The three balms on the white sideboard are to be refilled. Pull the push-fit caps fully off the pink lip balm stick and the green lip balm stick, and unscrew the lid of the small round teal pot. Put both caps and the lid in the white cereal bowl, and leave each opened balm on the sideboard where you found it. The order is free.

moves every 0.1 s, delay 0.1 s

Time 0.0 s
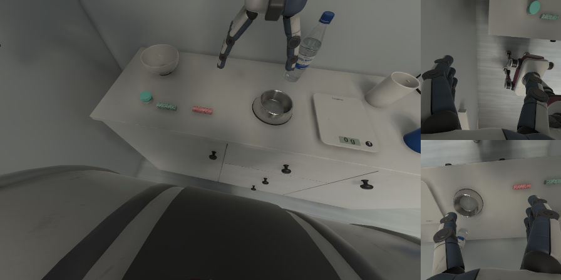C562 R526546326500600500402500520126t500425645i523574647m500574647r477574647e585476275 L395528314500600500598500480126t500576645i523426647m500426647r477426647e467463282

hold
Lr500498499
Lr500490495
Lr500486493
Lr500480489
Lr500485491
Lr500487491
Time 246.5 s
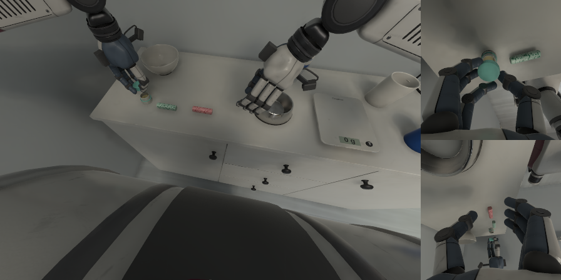C562 R528573325456590504480494402050t500465645i523533647m500533646r477533647e618532278 L441579344500600500585500448031t500521643i523477647m500472647r477507641e377525297

L510494537501500502500
L511500545502500502500t500477490i500521492m500523493r500501499
L511500546502500502500t500473487i500523491m500525492r500503498e530499524
L512500545502500502500t500470485i500525490m500527491r500504497e533501524
L512502545502500503500t500469483i500526489m500528490r500504497e535500523
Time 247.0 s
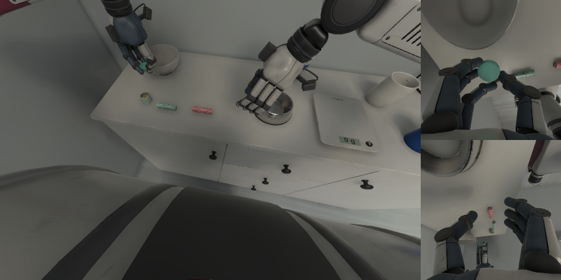C562 R528574325456590504480494402050t500465645i523533647m500533646r477533647e618532278 L446574363497600501585503448030t500520643i523477647m500472647r477507640e389523308

L512501545e537498521
L511500542503500502500e537499518
L508500534
L506501525502500501500
L503503514
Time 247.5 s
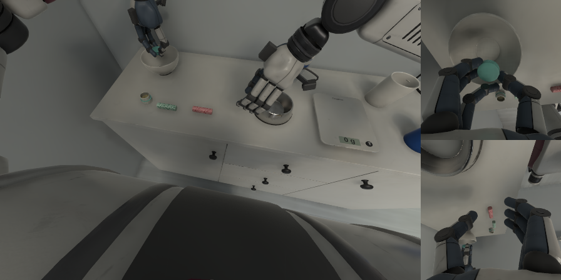C562 R528573325456590504480495402050t500465645i523533647m500533646r477533647e618532278 L451575385494600503585507448030t500520643i523477647m500472647r477511637e409522319

L501502505501500501500t500472486i500525490m500527491r500499501
Lt500477490i500522492m500524493r500496503
L500499500t500480492i500521493m500522493r500495504
L499502501
L495508503r500498501
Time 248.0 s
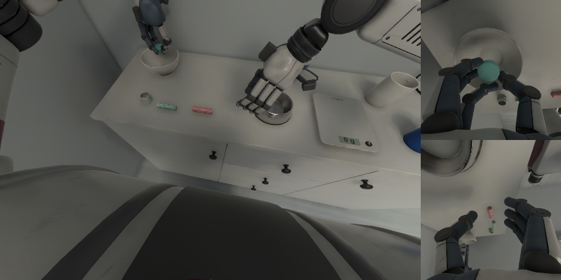C562 R528574325456590504480494402050t500465645i523533647m500533646r477533647e618532278 L452575389493600504585508448030t500520643i523477647m500472647r477508640e412522320

L490515504
L492522503501500500500
L497525501
L500525500e498514501
L501521500t500483494i500515495m500516496
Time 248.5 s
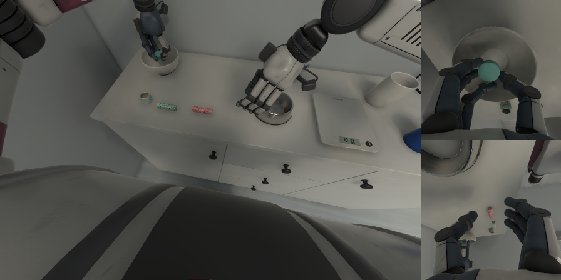C562 R528574325456590504480494402050t500465645i523533647m500533646r477533647e618532278 L449584390493600505585509448031t500521643i523478647m500473647r477506641e411526320

L500513500t500494498i500505499m500506499
L500504500t500501500i500499500m500499500r500499500
Lt500502500i500498500m500498500r500498500
Lt500503500i500497500m500497500r500496501
Lt500504500i500496500m500496500r500495501
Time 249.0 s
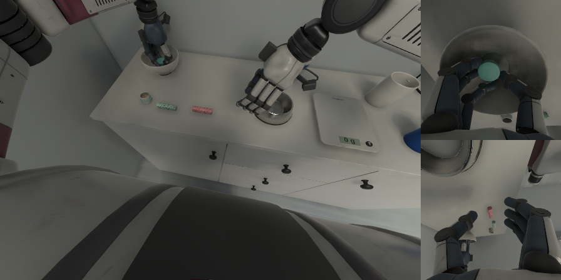C562 R528573325456590504480494402050t500465645i523533647m500533646r477533647e618532278 L449589390493600505585509448035t500523644i523475647m500471647r477506640e411529320

Lt500509500i500494499m500493499r500480504
Lt500507501i500496499m500496499r500477504
Lt500503501i500499499m500501499r500476504
Lt500501501m500505500r500482503
Lm500506500
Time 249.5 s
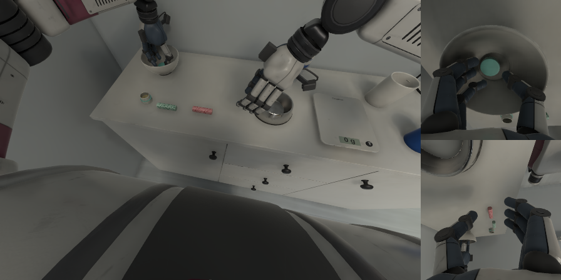C562 R528574325456590504480494402050t500465645i523533647m500533646r477533647e618532278 L449589390493600505585509448048t500531644i523470647m500465647r477483645e411529320

Lm500504500r500494501
Lr500497500
hold
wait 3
L500499500
hold
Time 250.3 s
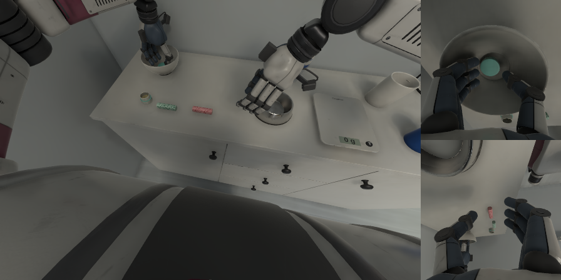C562 R528574325456590504480494402050t500465645i523533647m500533646r477533647e618532278 L449589390493600505585509448042t500531645i523471646m500471647r477471647e411529320

hold
hold
L500489500
L500477500
L500467500
L500463500
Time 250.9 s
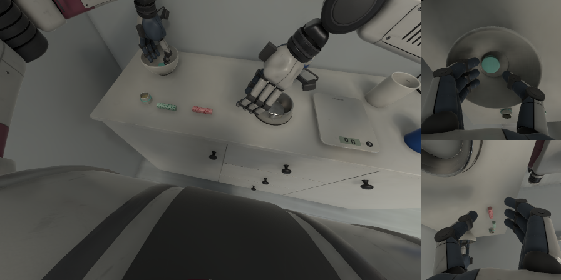C562 R528574325456590504480494402050t500465645i523533647m500533646r477533647e618532277 L449584390493600505585509448042t500531645i523471646m500471647r477471647e411526320

L501464500e504486500
L501469500e504489500
L500482500
hold
hold
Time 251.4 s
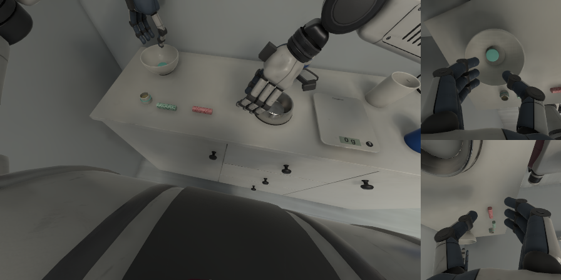C562 R528573325456590504480494402050t500465645i523533647m500533646r477533647e618532277 L449568390493600505585509448042t500531645i523471646m500471647r477471647e412519319

hold
Lt500502501i500496501m500498501r500496501
Lt500513504i500481503m500487503r500483502
Lt500525504i500455499m500471503r500457500
Lt500536501i500441488m500462500r500438487
Lt500533498i500452484m500468497r500445481
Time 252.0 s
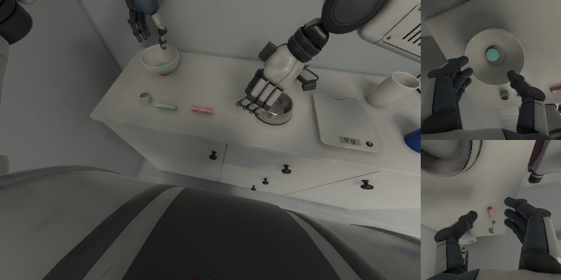C562 R528573325456590504480494402050t500465645i523533647m500533646r477533647e618532277 L449568390493600505585509448077t500546649i523441649m500451650r477443650e412519319

Lt500522496i500474487
Lt500513496i500485489
Lr500494495
Li500494495
Rt500498501i500504501m500502501r500504501
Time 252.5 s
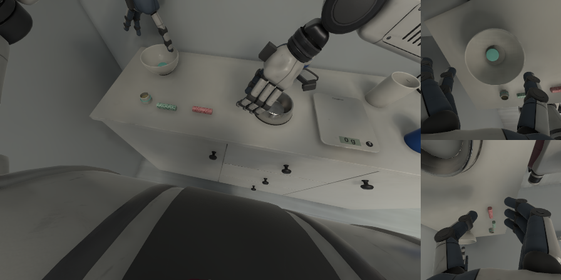C562 R528573325456590504480494402050t500465645i523533647m500533646r477533647e618532277 L449568390493600505585509448126t500573646i523401632m500427647r477399631e412519319

Rt500488504i500517502m500512503r500516501
Rt500477504i500540499m500526503r500539499 Li500499499
Rt500468501i500555489m500534500r500555489
Rt500471498i500551482m500529497r500545487
Ri500527487r500528487
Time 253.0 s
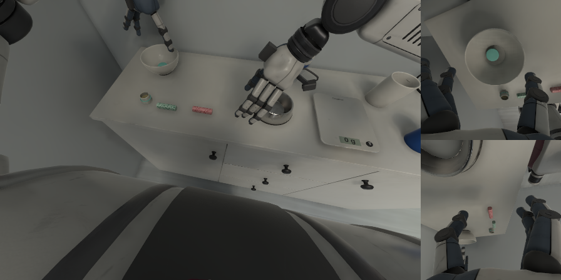C562 R528573325456590504480494402093t500446649i523569647m500557650r477569647e618532277 L449568390493600505585509448126t500575645i523398629m500426647r477397629e412519319

Rt500488497i500514490r500515489
Rr500509492
Rt500496498i500508493r500506494
R498501500t500506499i500505496m500492500r500504497 L501500498500502499500t500492500m500508500
R496501501t500511499m500488500 L504500493501505498500t500488500m500512500
